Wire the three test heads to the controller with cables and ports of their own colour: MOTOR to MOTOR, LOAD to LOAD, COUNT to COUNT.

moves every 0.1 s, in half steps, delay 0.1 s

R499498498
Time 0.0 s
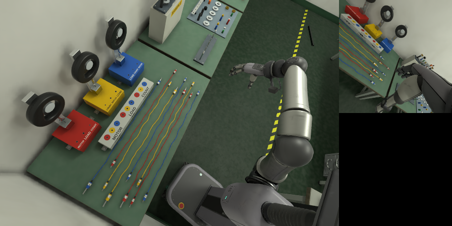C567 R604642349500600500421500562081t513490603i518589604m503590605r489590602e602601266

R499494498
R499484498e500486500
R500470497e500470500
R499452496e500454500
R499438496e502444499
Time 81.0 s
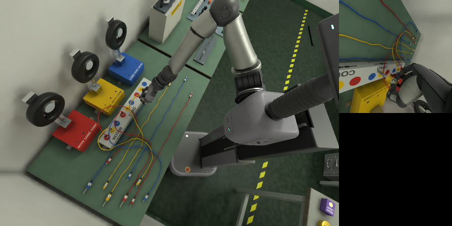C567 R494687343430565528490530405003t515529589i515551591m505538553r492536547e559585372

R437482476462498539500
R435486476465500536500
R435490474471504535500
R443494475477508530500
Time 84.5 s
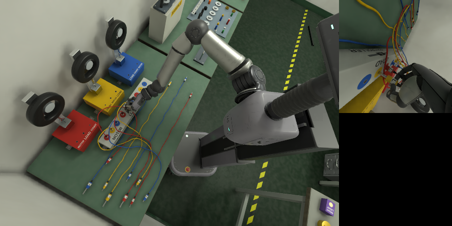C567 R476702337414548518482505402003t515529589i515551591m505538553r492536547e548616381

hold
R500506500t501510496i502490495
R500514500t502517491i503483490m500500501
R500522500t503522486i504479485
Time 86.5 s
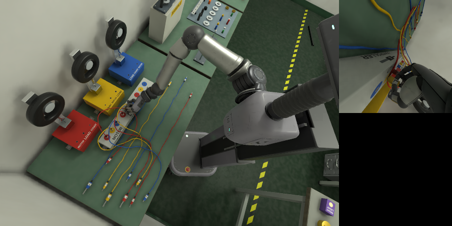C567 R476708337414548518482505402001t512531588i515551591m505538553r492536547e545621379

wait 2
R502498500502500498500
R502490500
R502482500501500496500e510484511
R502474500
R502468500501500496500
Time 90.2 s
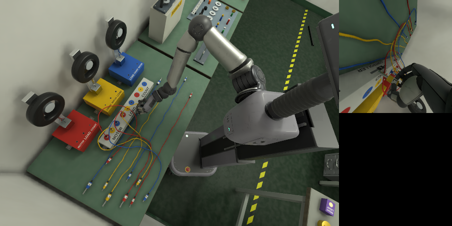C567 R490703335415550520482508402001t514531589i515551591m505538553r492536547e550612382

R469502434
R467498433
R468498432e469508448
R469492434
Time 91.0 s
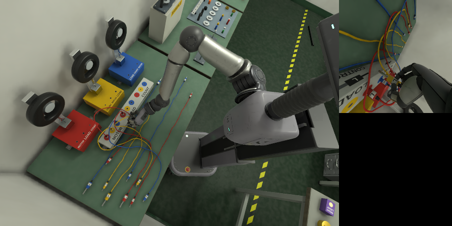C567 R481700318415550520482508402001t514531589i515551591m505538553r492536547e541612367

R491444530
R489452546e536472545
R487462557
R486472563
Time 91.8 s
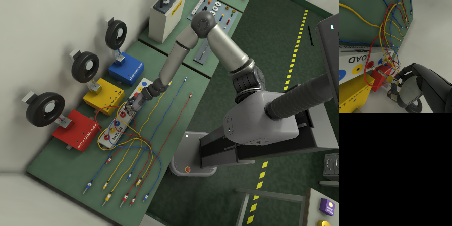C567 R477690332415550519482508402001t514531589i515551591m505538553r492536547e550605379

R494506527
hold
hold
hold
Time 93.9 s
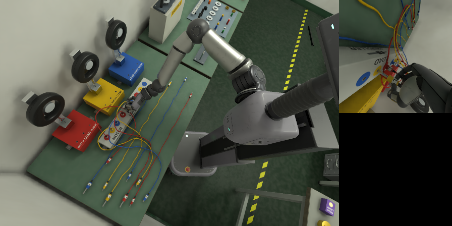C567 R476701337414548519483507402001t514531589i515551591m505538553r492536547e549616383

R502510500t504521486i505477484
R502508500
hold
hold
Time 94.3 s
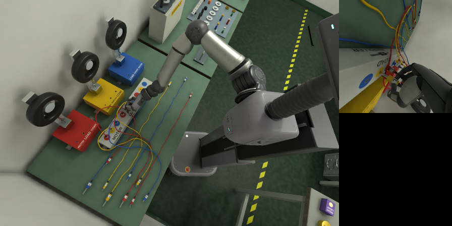C567 R476703337414548519483507402001t514531589i515551592m505538553r492536547e548617382

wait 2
R502498498
R502500498
R502506500
R502514500
R502520500
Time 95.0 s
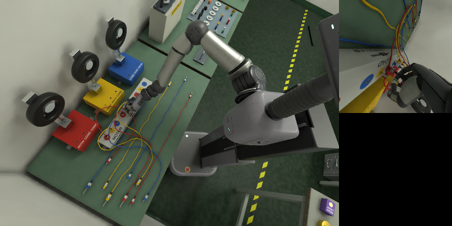C567 R476703337414548519483507402001t514531589i515551592m505538553r492536547e548618382

R502524500
R502528502
R500530502
R503532504
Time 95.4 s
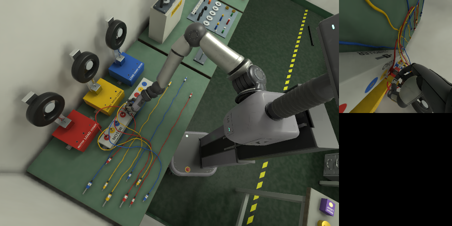C567 R476706337414547519483507402001t513531589i515551592m505538553r492536547e547620382

R503536504
R501536504
R503534504
R503530504
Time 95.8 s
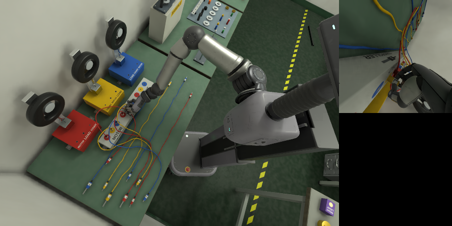C567 R476709337414547518483506402001t513531588i515552592m505538553r492536547e546623381

R503528504
R502516502
R502504500
R502500500
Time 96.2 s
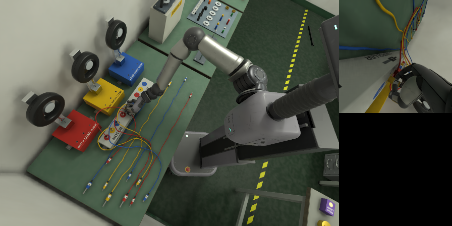C567 R476710337413546518482506402001t511531588i515552592m505538553r492536547e546624380

hold
hold
R502504500502500500500
hold
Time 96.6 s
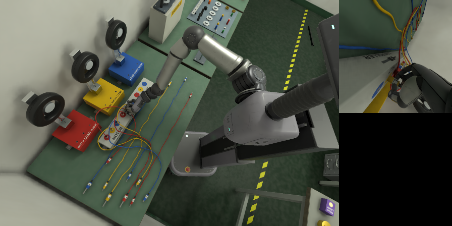C567 R476709337414548519482507402001t513531588i515551592m505538553r492536547e546623381

hold
R502502500t505521487
R502500500t504515492i504483489m500500502r500500501
R502498498t502502499i501495496m500500505r500499504
R504492497t501492503i499505499m500498507r500500506
R515480495t501489503i499506499m500499507r500498506e510486511
R527464493t501489503i499506500r500499504e517474517
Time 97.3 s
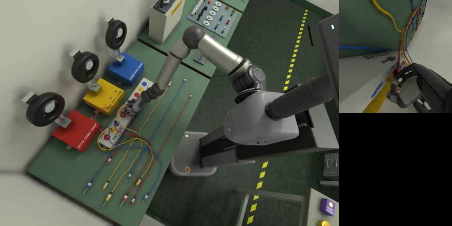C567 R476709337414548519482507402006t514527590i515554591m505536559r492535552e546622380

R539442491t500496500
R547428488502498498500t500500499i500501500m500500501r500500501
R557428487506494485500i500499500
R564440485509490470500
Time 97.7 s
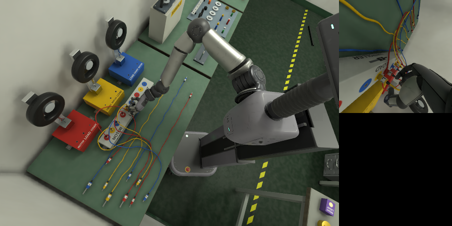C567 R482700336414548519483508402015t514520591i514559591m505536562r492534555e550616383

R566456485514486459500
R564470485515484453500
R561480486514482451500
R559486488514482451500
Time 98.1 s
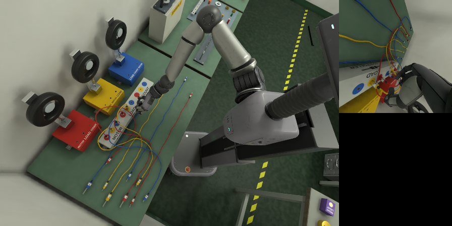C567 R492694334424563516493516402014t514521590i514558591m505536562r492534555e554602382

R557490491514482451500
R554490493516482451500
R551492500516480451500
R548494508516478451500
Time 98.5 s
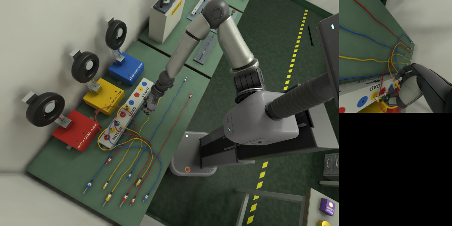C567 R501693333442580515508524403014t514521590i514558591m505536562r492534555e557594379

R546498521514478451500
R544500533514476451500
R538504546513474453500
R534508559513474453500e496522513
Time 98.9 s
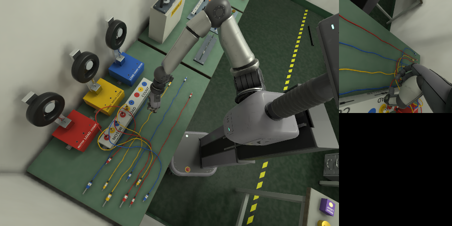C567 R509694336462591516526527407014t514521590i514558591m505536562r492534555e558593380

R529514578511472454500e492530513
R526518593511470456500e488534512
R519520612509468456500
R515524627509466458500
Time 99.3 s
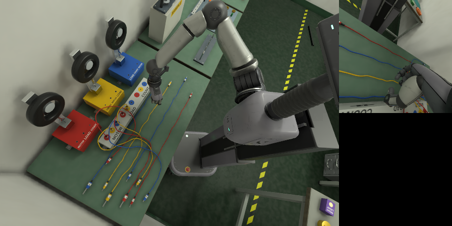C567 R514696348482597517546524414014t514521590i514558591m505536562r492534555e557597382

R512528636509464458500
R512534634509464458500
R510546622509466458500
R511560602511468458500
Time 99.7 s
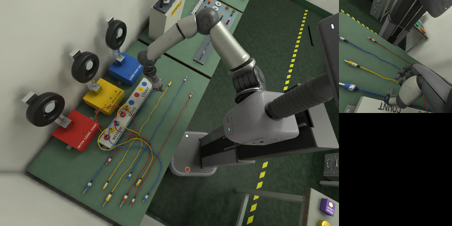C567 R516701369500598520565515426014t514521590i514558591m505536562r492534555e554605384

R510574571512472460500
R507582543512476464500
R506570521510482472500
R506554509507488481500
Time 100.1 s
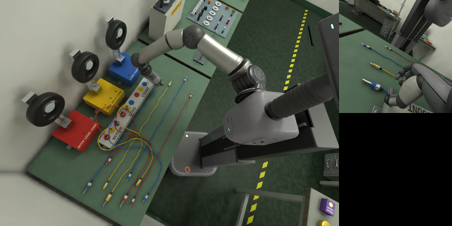C567 R517712381518595526577503437014t514521590i514558591m505536562r492534555e545620378

R505530503
hold
R502504498502498500500
hold
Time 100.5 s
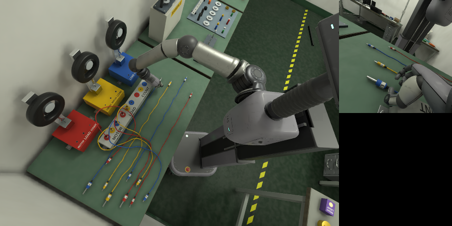C567 R518717382523593529580499440014t514521590i514558591m505536562r492534555e542629374

hold
hold
R509514507500494500500
R516530512500490500500
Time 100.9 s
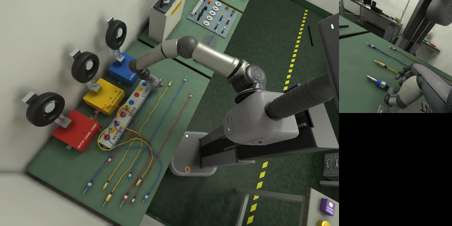C567 R518718382523593530580500440014t514521590i514558591m505536562r492534555e541629373

R521538515502488500500
R516538513502490502500
R514532510
R509528507500496500500
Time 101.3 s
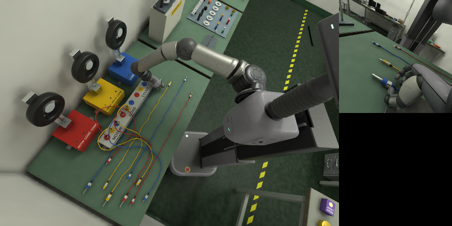C567 R520723384521593531583500445014t514521590i514558591m505536562r492534555e541632373

hold
hold
R502504500
hold
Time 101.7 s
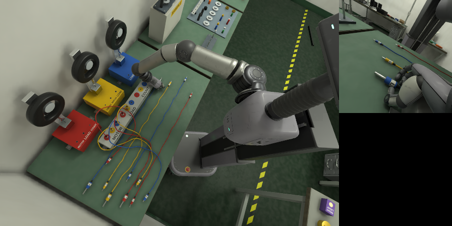C567 R521726385521593532584500446014t514521590i514558591m505536562r492534555e541634373

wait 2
R502502500t500504501i500496501
R502500500
Ri501495500
Rt500503500i501495500
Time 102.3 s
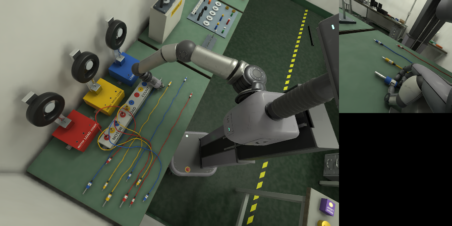C567 R521726385520593532584500446010t515523591i515555592m505536562r492534555e541634373

Rt500503500i501495500
Rt499500500i500495500
Rt499497500i500497500
Rt500502499i500498499
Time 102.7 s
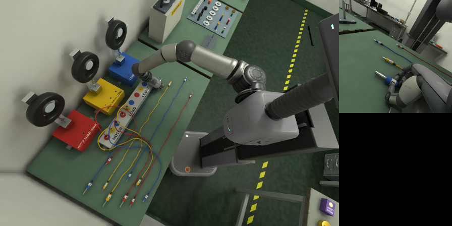C567 R521726385520593532584500446006t515524590i515549592m505536562r492534555e541634373

Rt500506498i501496497m500500498r500500498
Rt500510497i501494496m500500497
Rt500508497r500500498
Rt500508497i501492497m500500497r500500498
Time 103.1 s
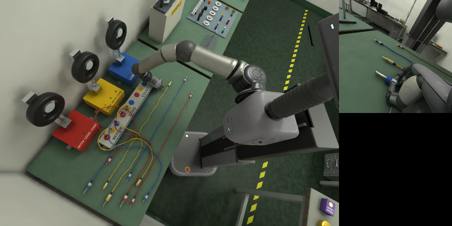C567 R521726385521593532584500446004t515526589i515548591m505536560r492534553e542634373

R502496498r500500498
R502476498500500502500t501505499i501495498m500500497r500500498
R500452498499502504500t501504499r500500498
R495422495496506511500t501503499i501497498m500500497r500500498
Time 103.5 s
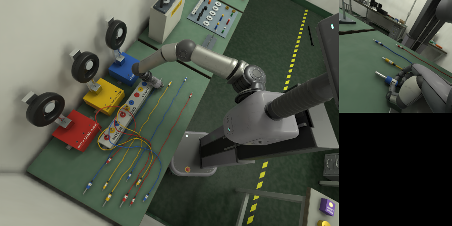C567 R521725385520593532584500446004t515526590i515548591m505536557r492534551e542634373

R492402487491512520500t500503499r500500498
R487386480489518530500m500501498r500501498
R485378472490522536500
R486380464495526541500
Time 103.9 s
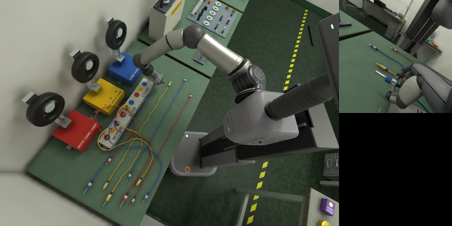C567 R519710383512596527580507441005t515526590i516549591m505537554r492535549e545620379

R487388456501528544500
R488400451507528543500
R488408449511528543500
R486420452511528543500
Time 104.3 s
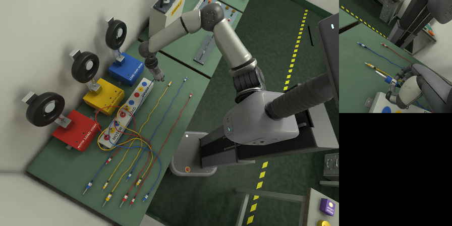C567 R516693377493596527567525430005t515526590i516549591m505537554r492535548e557602385

R484430454509528545500
R481444461508526547500
R476456465504522548500e551456502
R471472474500518549500
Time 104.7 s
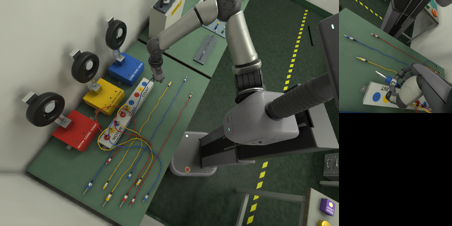C567 R513683371475590535548543424005t515526590i516549591m505537554r492535548e566590385

R468486479496516549500
R463498482492516550500
R458504481488516551500
R451508476484516549500
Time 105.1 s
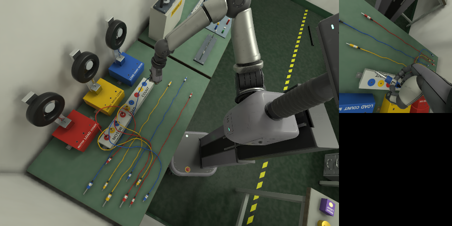C567 R507681368456582536528551419005t515526590i516549591m505537554r492535548e572586386

R448508470480518548500
R445508462475518545500
R444508459472518541500t501504498r500501500
R446506456470516541500
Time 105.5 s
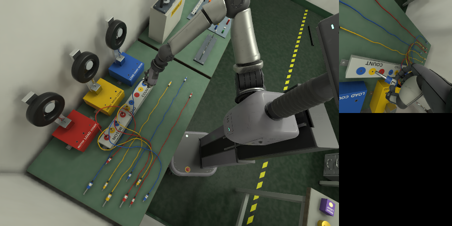C567 R498682363440572533508547412005t515526590i516549591m505537554r492535548e572587386

R450506458466512540500
R459506460466508540500t501503499i500496499
R468506465464504540500t500504498i500495498r500500499
R477504469464502542500t500503499i500496499
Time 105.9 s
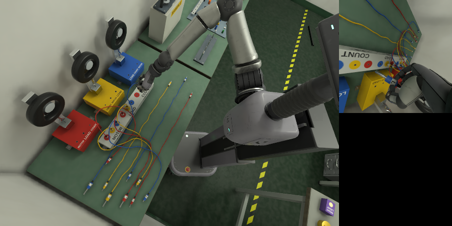C567 R490683357427564526494531405005t515526590i515549592m505537554r492536548e569592389

R483504470464498542500
R485504470466498542500i501496498
R483504470468498542500
R476502467472502541500t501504498i501495497
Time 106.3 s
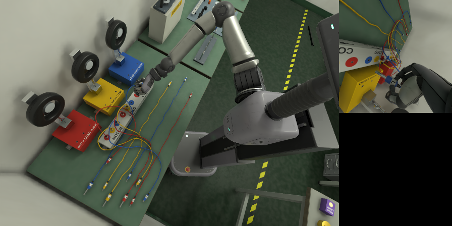C567 R487683352415550514490511401005t515526590i515549592m505537554r492536547e572607399

R470502464476504536500t501505498i501494497
R472500464482506527500i501495498m500500499
R476500467489506520500t500503499i501497498
R486500478m500501500
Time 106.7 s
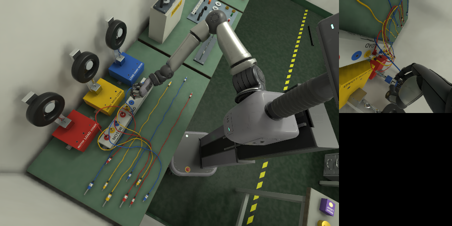C567 R482683347407535511487496401004t516526590i516549592m505537553r492536547e570618400

Ri500496498m500500501
Rr500500501
hold
hold
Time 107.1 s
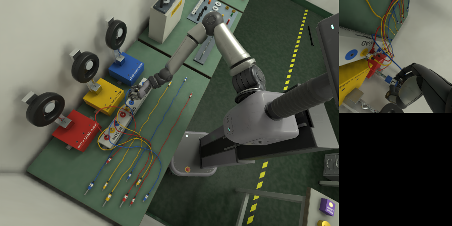C567 R481683345406532512485494401005t515526590i515549592m505537554r492536548e567618399

hold
hold
R500516500500500498500
R500534500499500496500
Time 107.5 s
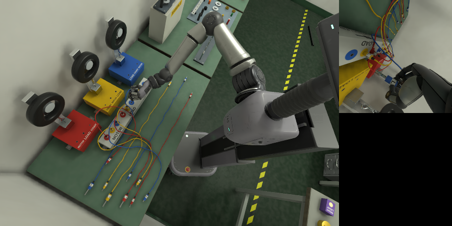C567 R481683345406532512485494401005t515526590i515549592m505537554r492536548e567618399

R500552500499500494500
R500560500499500492500
R500558500
R502552500
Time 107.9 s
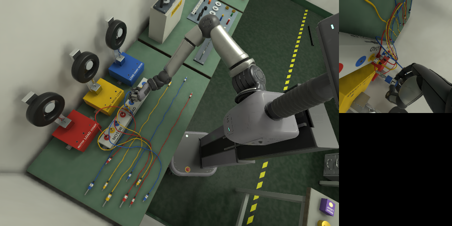C567 R480691345407535512485494401005t515526590i515549592m505537554r492536548e564621397

R502542498
R502532498
R502520498
hold
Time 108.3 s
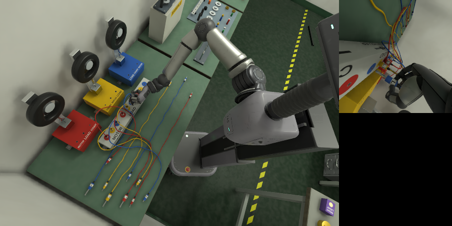C567 R481698346407536512485494401005t515526590i515549592m505537554r492536548e560624395

hold
hold
hold
hold
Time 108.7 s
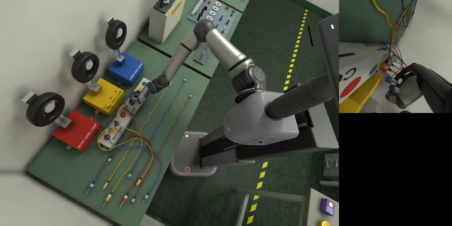C567 R481699346407536512485494401005t515526590i515549592m505537554r492536548e560625394

hold
R502502498
R502506498502498498500
R502508498
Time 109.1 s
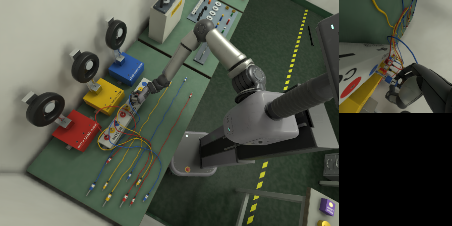C567 R481699346407536512485494401005t515526590i515549592m505537554r492536548e560625394

R502510498
R502510500
R502510500
R500508498
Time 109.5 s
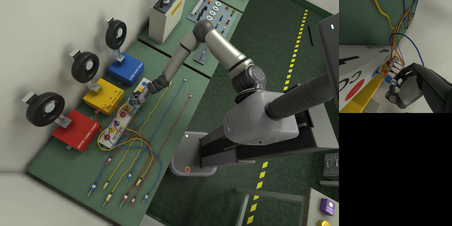C567 R481701346408537511486495401005t515526590i515549592m505537554r492536548e559625394

hold
hold
R502500498
hold
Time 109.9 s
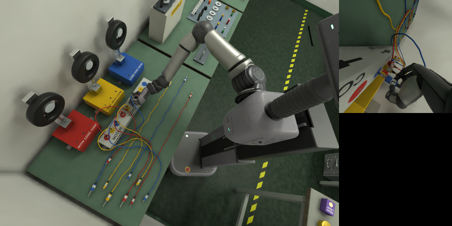C567 R481702346408537511486495401005t515526590i515549592m505537554r492536548e558626393

hold
R502506500500500490500t499506498i501493496m500500501
R500514500499500480500t500510496i502490494
R500520502499500480500t500511496i502489494m500500499
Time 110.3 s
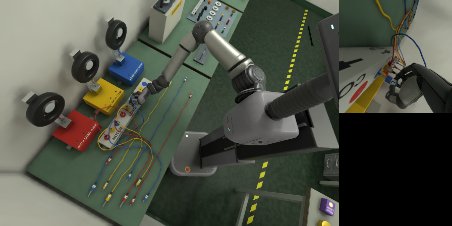C567 R481702346408539511486495401004t515526590i515548591m505537554r492536548e558626393

R500524502498500486500t501511495i502489494r500500499
R502528502t502512495i503488494
R503534504t503515493i502485492
R503532504t503517491i502483489
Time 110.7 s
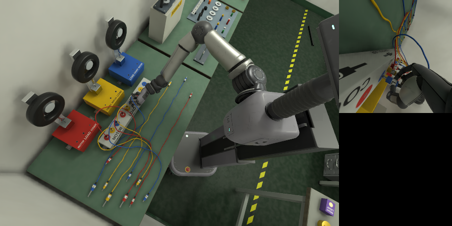C567 R480706346411545511486495401003t513527590i515548591m505537553r492536547e557626392

R505534503t504519489i504481487
R505540503t505521488i505479486
R505544505t506522487i505478484
Ri505477483
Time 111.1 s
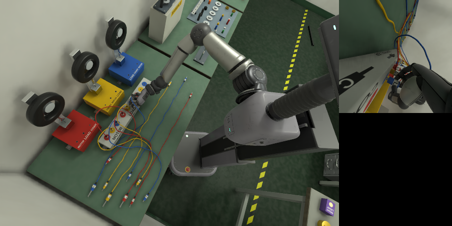C567 R481709346411545510486494401002t511529589i515549591m505537553r492536547e556627391

hold
R504510501
R504498499e507498507
R504496499
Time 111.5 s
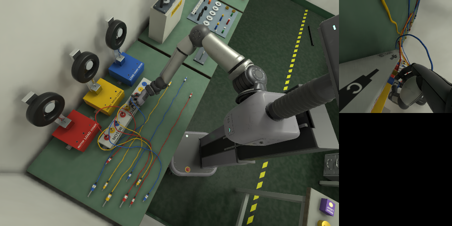C567 R480709346411545510486494401001t511529589i515549591m505537553r492536547e555629391

hold
Rt506522486
hold
R504500499
hold
Ri505477482
Rt504516491i503483488m500500502r500500501
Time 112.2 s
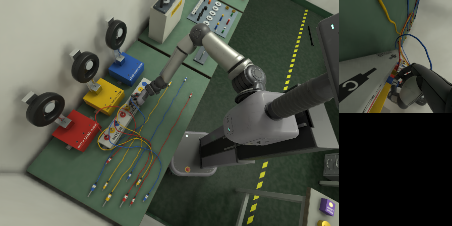C567 R480709346412546511486495401002t512529589i516548592m505537553r492536547e556628392

R502498500t503504498i501497496m500500505r500498505
R502496498t502494502i499508499m500501506r500498507
R504494497t501492501i498509500m500500505r500500506
R513480494t501492501i498509500m500500504r500500505
R525464494t500496500i499504500m500499503r500500504
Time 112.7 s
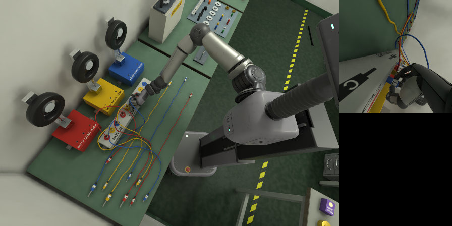C567 R481709346412546511486495401010t514524590i515555591m505538559r492534553e556628392

R537444494t500499500r500499502
R548432494502498498500t500501500i500499500r500499500
R558430496508492487500r500500499
R567440499514486475500
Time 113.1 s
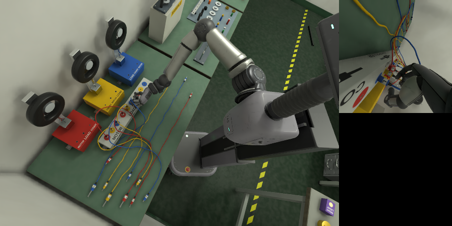C567 R485702345412546511485495401015t514520591i514559591m505537562r492534557e561623395

R569456501520480464500
R567472503522478460500
R564482506523476458500
R562488508525478455500
